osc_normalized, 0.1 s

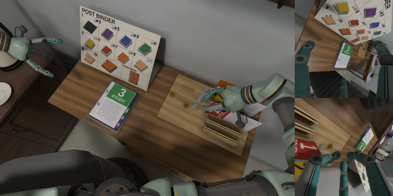R 324 -542 193, 18 58 -79, 44 68 59, 19, tips 0 -18 146, 15 8 146, -15 8 146. L 618 64 234, 2 -71 -71, 42 -64 65, 142, tips 0 82 147, 71 -41 147, -71 -41 147. Base. Camera 99 -289 866, 40 -3 -92, -14 -99 -3

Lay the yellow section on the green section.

[0.016, -0.109, 0.027, -0.097, 0.000, 0.066, 0.74, 0.000, 0.000, 0.000, 0.000, 0.000, 0.000, 0.000, 0.000, 0.000, 0.000, 0.000, 0.000, 0.000, 0.000, 0.000, -1.00, 0.000, 0.000, 0.000, 0.000, 0.000, 0.000, 0.000, 0.000, 0.000, 0.000, 0.000, 0.000]
